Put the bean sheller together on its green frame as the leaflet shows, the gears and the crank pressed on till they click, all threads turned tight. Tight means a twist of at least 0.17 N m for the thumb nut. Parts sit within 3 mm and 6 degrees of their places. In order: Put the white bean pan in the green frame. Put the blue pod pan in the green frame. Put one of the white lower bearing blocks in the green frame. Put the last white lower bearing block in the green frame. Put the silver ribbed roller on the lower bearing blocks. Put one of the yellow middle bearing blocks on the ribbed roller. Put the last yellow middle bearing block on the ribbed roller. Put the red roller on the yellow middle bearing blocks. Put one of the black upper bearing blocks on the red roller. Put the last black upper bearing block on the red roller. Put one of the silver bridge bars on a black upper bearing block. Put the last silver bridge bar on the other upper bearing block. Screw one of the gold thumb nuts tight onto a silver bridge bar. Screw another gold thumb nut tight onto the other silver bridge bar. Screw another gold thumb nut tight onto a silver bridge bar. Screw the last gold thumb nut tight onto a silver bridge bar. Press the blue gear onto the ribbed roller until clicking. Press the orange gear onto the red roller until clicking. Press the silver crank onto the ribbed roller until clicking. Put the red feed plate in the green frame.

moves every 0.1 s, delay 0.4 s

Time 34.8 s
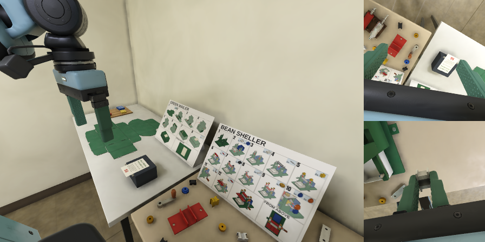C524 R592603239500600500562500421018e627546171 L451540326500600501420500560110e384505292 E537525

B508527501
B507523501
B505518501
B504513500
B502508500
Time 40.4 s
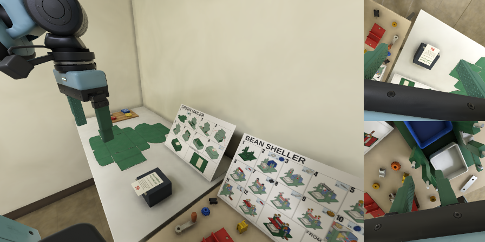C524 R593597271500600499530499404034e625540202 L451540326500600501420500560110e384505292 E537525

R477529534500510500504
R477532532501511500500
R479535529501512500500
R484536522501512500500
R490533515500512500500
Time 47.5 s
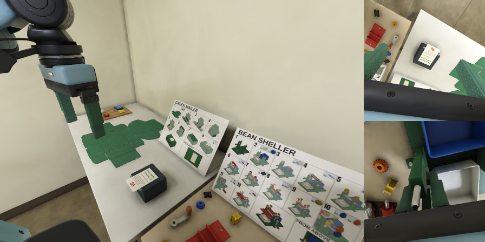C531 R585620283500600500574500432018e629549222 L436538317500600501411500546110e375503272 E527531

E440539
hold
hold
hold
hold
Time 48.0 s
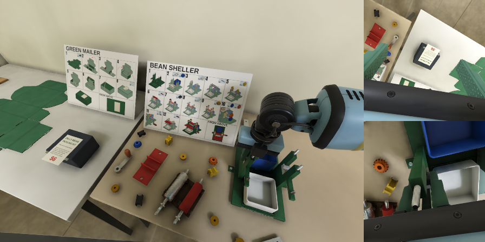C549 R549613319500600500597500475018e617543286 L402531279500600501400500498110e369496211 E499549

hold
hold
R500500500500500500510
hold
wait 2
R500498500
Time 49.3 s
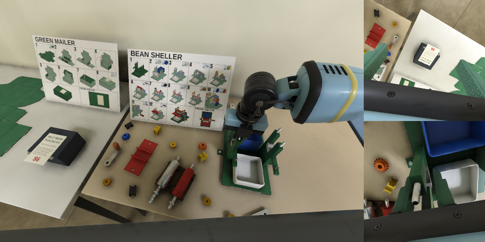C550 R546606321500600500598500479028e615539290 L400531276500600501400500494110e370496206 E497550

R460499509499506499500
R453507506500506500509
R452514500501505500500
R453516495501505500504
R454519488500505500500
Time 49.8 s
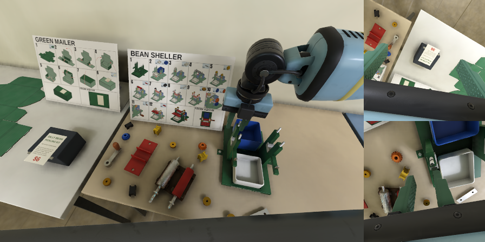C550 R535594324500600499596500471033e606533296 L400531276500600501400500494110e370496206 E497550

R456520484500505500504e462507512
R460521479500504501500
R462521475500504501505
R465521470500505500500
R469520467500506500500
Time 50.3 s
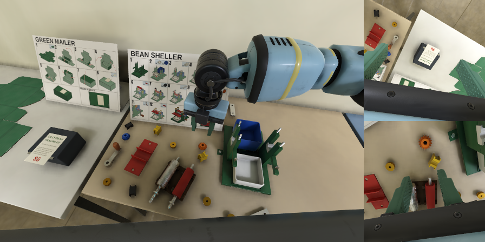C550 R511602321501600499593499463045e584538306 L400531276500600501400500494110e370496206 E497550

R475518467500506500500
R481515471500507500500
R490509482
R497503494
R500500500500500501500
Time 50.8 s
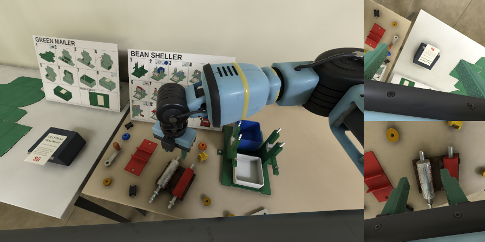C550 R493614306501600500589499454050e566544308 L400531276500600501400500494110e370496206 E497550

hold
R501501500
R501509500
R501519501
R500525501e496511500
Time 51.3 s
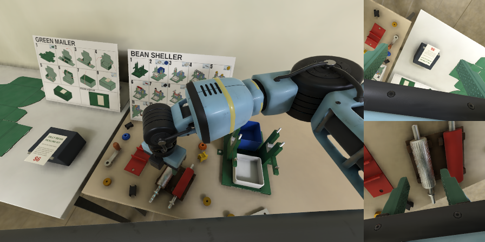C550 R489617300500600500586500449050e563546308 L400531276500600501400500494110e370496206 E497550

R500525500
R500523500
R500520500
R500512500
hold
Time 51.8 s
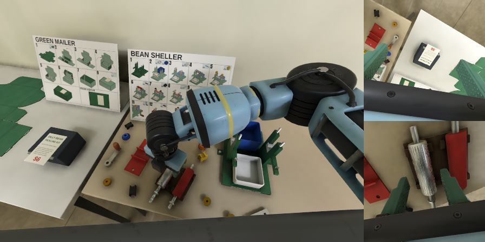C550 R489625300500600500586500449050e563550308 L400531276500600501400500494110e370496206 E497550

R500500500
R500500500500500500460
R500500500500500500460
R500500500500500500460
R500500500500500500470
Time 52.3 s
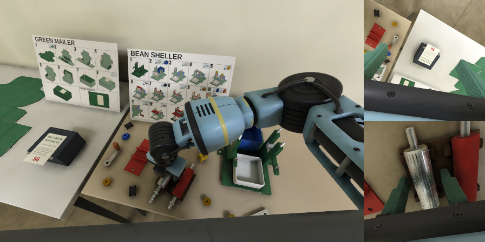C550 R489632300500600500586500449050e562554307 L400531276500600501400500494110e370496206 E497550

hold
hold
R502483501500493500500
R505465502500486500500
R514455504501478500500
R525455506500471500500
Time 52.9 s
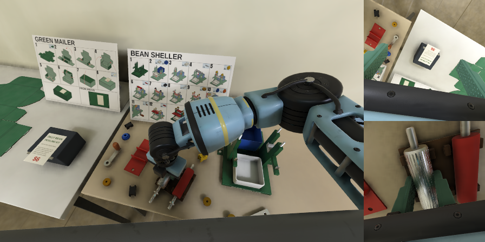C550 R489632300500600500586500449030e562554307 L400531276500600501400500494110e370496206 E497550

R533457509500470500500
R538462510500472500500
R541467511500474500500e544477489
R543469511500476500500
R545471512500476499500
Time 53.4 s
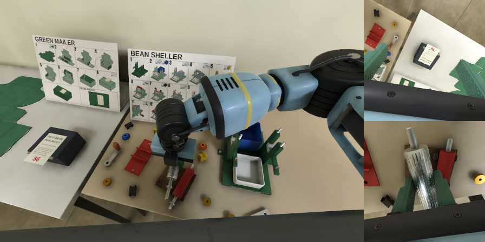C550 R499610302500600500600500490030e574540307 L400531276500600501400500494110e370496206 E497550

R546475512500476499500
R547476513500476500500
R549479512500475500500
R550481512500473500500
R550484512500472499500
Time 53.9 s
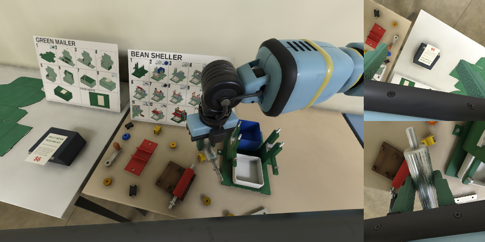C550 R525593310500600500591500541030e599532300 L400532276500600501400500494110e370496206 E497550

R548490513500469499500e533502473
R545497512500466500500e528503474
R535507509500464500500
R523515505500466500500
R510526502500479499500
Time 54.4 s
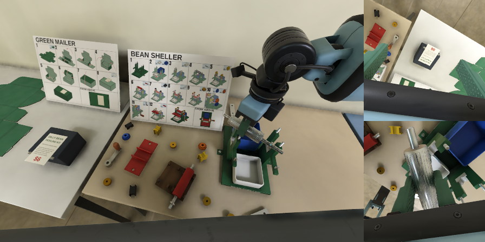C550 R550585316500600500562500578030e620531285 L400531276500600501400500494110e370496206 E497550

R502530501
R499520500
hold
R500499500
hold
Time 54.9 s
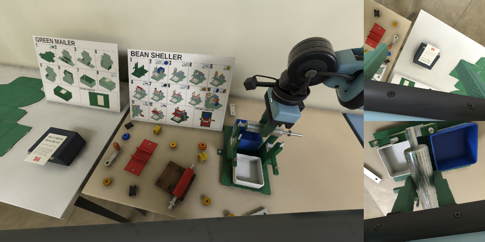C550 R561595318500600500522500598030e627537279 L400531276500600501400500494110e370496206 E497550

R500500500
R499503499
R499506499500499500500
R499509499
R500511499
R500517500
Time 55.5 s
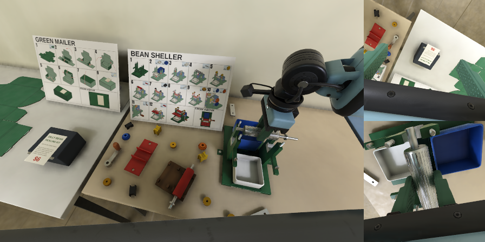C550 R560598318500600500522500598030e627538279 L400531276500600501400500494110e370496206 E497550

R500522500e500506501
R500525500e499507502
R500522500e498509502
R500513500e499505501
hold
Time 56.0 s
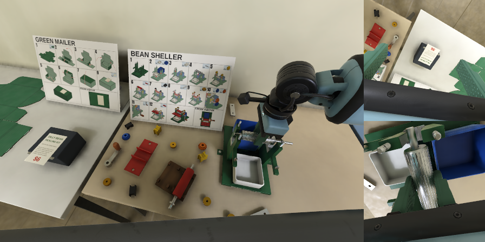C550 R560606318500600500521500598030e626541280 L400531276500600501400500494110e370496206 E497550

hold
hold
R500501500500500500512
hold
hold
hold
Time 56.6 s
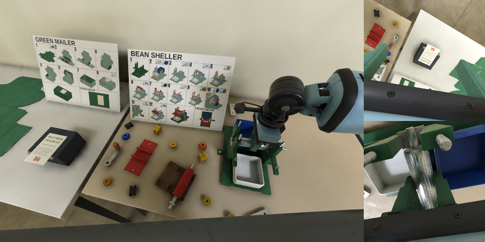C550 R560612318500600500521500598030e626544281 L400531276500600501400500494110e370496206 E497550

R500497500
R500483500500499500500
R498468502500497500500
R492462509500492500500
R484464517500487500500
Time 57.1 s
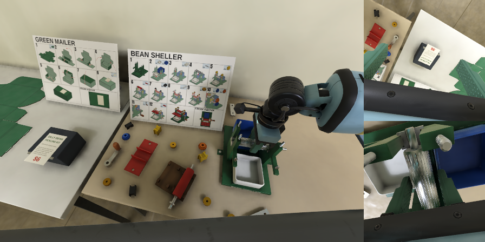C550 R560612318500600500521500598042e626544280 L400531276500600501400500494110e370496206 E497550

R473474523500484500500e476487523
R463487524499483500500e467490529
R457501517499483500500e463496529
R455511508500484500500
R457519496501485500500
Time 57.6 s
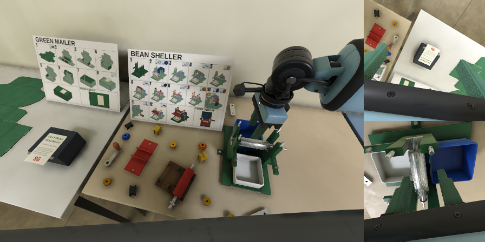C550 R551594326500600500500500600042e620536286 L400531276500600501400500494110e370496206 E497550

R460525486501485501500
R465528479500485501500
R470529475500485501500
R478529477500485500500
R486527482500486500500
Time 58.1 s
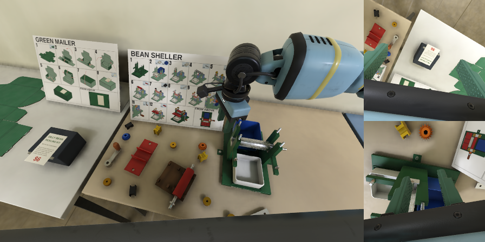C550 R530602327500600500473500596042e602539299 L400531276500600501400500494110e370496206 E497550

R494517491500492501500
R498506497
R500500499500500500500
hold
R500501500
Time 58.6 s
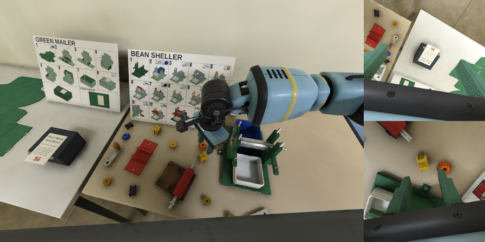C550 R520616316500600500450500587042e594547302 L400531276500600501400500494110e370496206 E497550

R501511501
R501521501500501500500
R501525500500502500500e497510501
R500525500
R500522500
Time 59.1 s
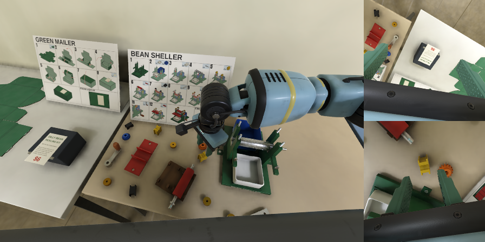C550 R520618316500600500450500587042e594548302 L400531276500600501400500494110e370496206 E497550

R500519500
R500512500
hold
hold
R500500500500500500460
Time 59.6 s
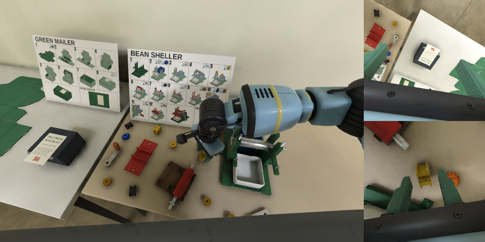C550 R520630316500600500452500588042e592554302 L400531276500600501400500494110e370496206 E497550

R500500500500500500460
R500500500500500500460
hold
hold
hold
hold
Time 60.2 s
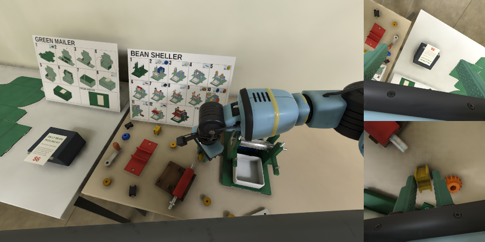C550 R520631316500600500452500588019e592554302 L400531276500600501400500494110e370496206 E497550

hold
R502482498500496500500
R505464495500492500500
R511456490501489500500
R518457484500488500500
R524458482499488500500
R528460482499488500500e530475483
R532463484500488499500
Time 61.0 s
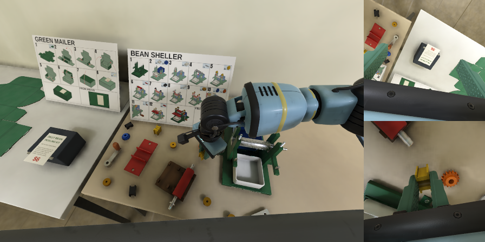C550 R521621315500600500445500583018e597547301 L400531276500600501400500494110e370496206 E497550

R535465487500488499500
R539468490499488500500
R542471495499488500500
R544474501500487499500
R546477507500486499500
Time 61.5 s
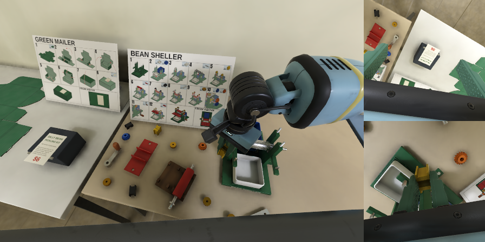C550 R536599306500600501427499568018e614535291 L400531276500600501400500494110e370496206 E497550

R546483515499485500500e525498468
R544489520500484500500
R537499522500483499500
R528509520500483499500
R515519513500487499500
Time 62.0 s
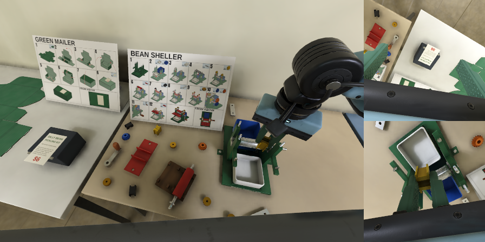C550 R562584307499600500411499545018e632533273 L400531276500600501400500494110e370496206 E497550

R505523505501493500500
R501516501501497500500
R500505500
hold
hold
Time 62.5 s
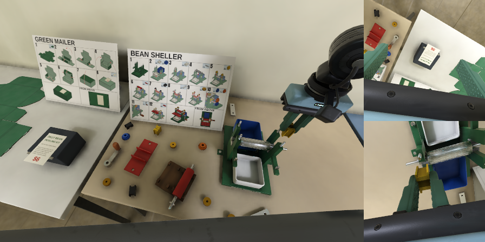C550 R575588315500600500403500523018e635537267 L400531276500600501400500494110e370496206 E497550

R499504500
R499507500499500500500
R500510500
R500512500
R500517500
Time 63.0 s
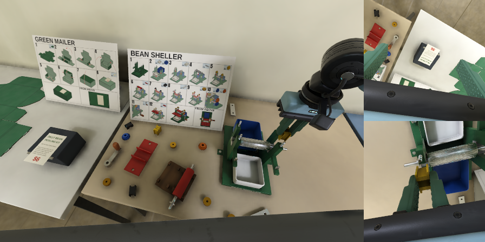C550 R574592315500600500402500521018e635538267 L400531276500600501400500494110e370496206 E497550

R500523500
R499525500e500505501
R499522500
R500513500
hold
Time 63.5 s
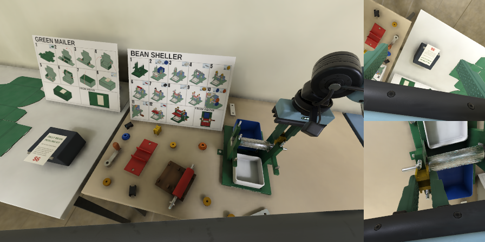C550 R575600315500600499402500521018e635540268 L400531276500600501400500494110e370496206 E497550

hold
hold
R499500500500500500510
hold
R500500500
hold
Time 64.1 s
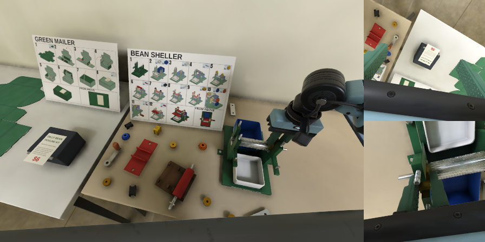C550 R575606315500600500402500521018e635542268 L400531276500600501400500494110e370496206 E497550

R500490500500501500500
R500472501500502500500
R499464503500512500500
R497468508500529500500
R493476515500540500500e491487512
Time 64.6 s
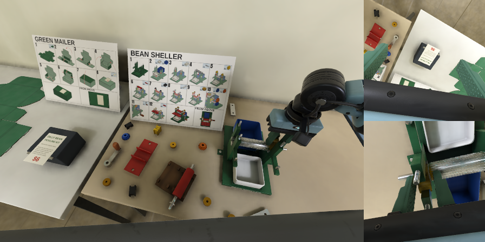C550 R574604315500600500402500522028e635541268 L400531276500600501400500494110e370496206 E497550

R488483521500544500500
R484489527500545500503
R479494530500545499500
R474498532500545499500
R470502532501545500500e470495530
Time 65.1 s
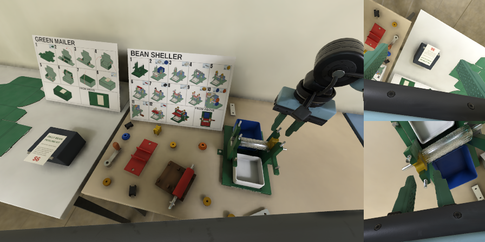C550 R571589321499600500428500569028e632536273 L400531276500600501400500494110e370496206 E497550

R466507531501545500504e467495529
R462510528501545500500e462498530
R459513525501544500500
R457517521500544500500
R456519517500545500504
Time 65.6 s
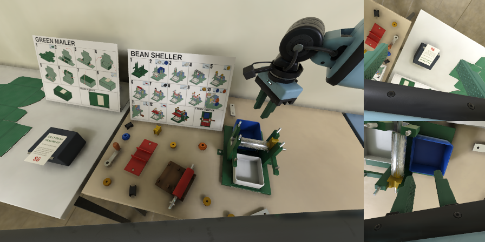C550 R559588336500600500496500600035e616533289 L400531276500600501400500494110e370496206 E497550

R455520513501545500500
R457522509501545500503
R459523505500545500500e462508513
R462524501500545500500
R467524499501545500500
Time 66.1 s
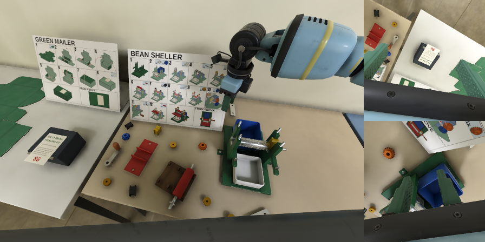C550 R535596348500600499573500569039e594536302 L400531276500600501400500494110e370496206 E497550

R474524498501544500500
R483522498500544500500
R490518498500535500500
R496508499500517500500
R500501500500504500500
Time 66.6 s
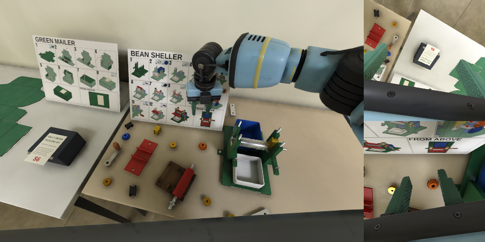C550 R514610350500600500598500483042e576542307 L400531276500600501400500494110e370496206 E497550

hold
R500500500
B500500505
B500500518
B500501536
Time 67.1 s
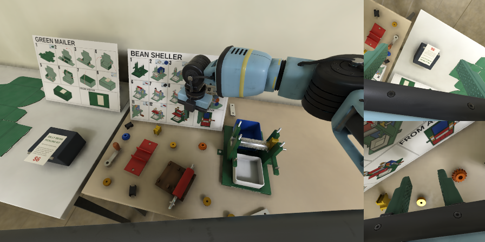C550 R511615350500600500588500452042e574545307 L400531276500600501400500494110e370496206 E497550

B499501551
B499502559
B500502559
B500501551
B500501537
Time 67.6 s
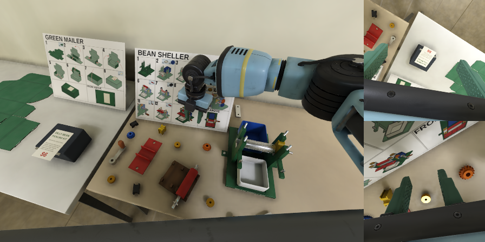C550 R511615349500600500588500453042e574545307 L400531276500600501400500494110e370496206 E497550

B500500519
hold
hold
hold
hold
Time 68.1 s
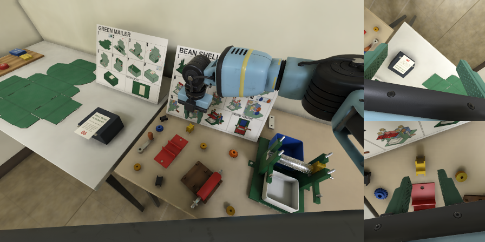C550 R511615350500600500588500453042e573545308 L400531276500600501400500495110e370496206 E497550

hold
R500508500500507500500
R500518500500514500500
R500524500500515500500
R500526500500512500500
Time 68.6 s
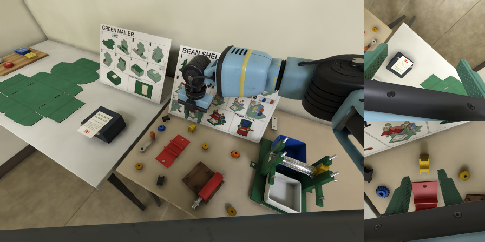C550 R511615350500600500588500453042e574545307 L400531276500600501400500494110e370496206 E497550

R500526500500507500500
R500523500
R501513500
hold
hold
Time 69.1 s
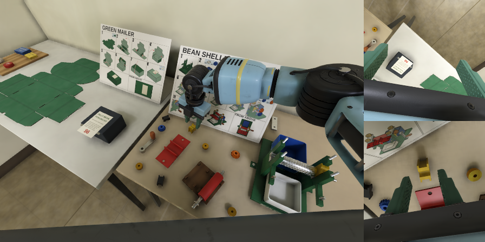C550 R511626350500600500576500435042e572552307 L400531276500600501400500494110e370496206 E497550

R500499500500500500460
R500500500500500500460
R500500500500500500460
hold
hold
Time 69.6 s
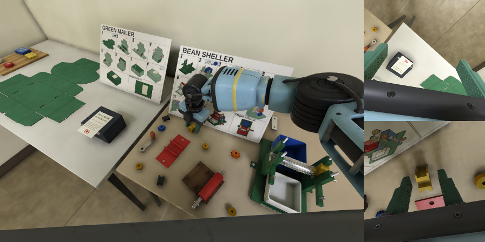C550 R511631350499600500576500435042e571553307 L400531276500600501400500494110e370496206 E497550

hold
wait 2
R505484497500498500500
R511468493500497500500
R519462488500497500500
R525464482500496500500
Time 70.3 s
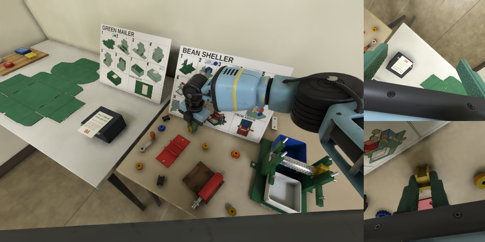C550 R511631350499600500576500434018e571553307 L400531276500600501400500494110e370496206 E497550

R530465479500496500500
R532468478499497500500
R533470477499498500500e537478485
R534471476499497500500e537480482
R535472476499497500500
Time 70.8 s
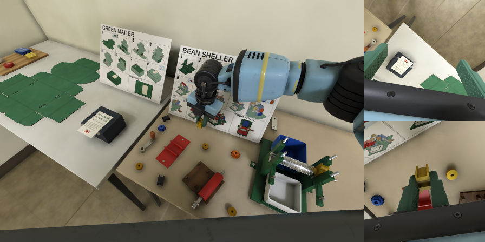C550 R522612342500600501580501440018e588542304 L400531276500600501400500494110e370496206 E497550

R536473476500497499500
R536474475
R537476474499498500500
R538478474499497500500
R538479474499497500500
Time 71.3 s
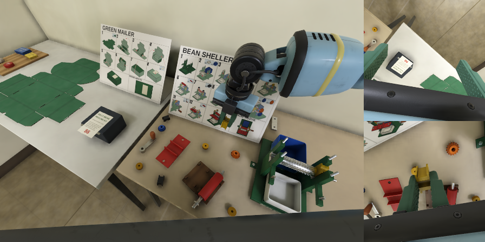C550 R541597329500600501583501444018e609532294 L400531276500600501400500494110e370496206 E497550

R539482474499497500500
R539487473499496499500
R535496475500495499500
R528505480500495500500
R517516489e512507481
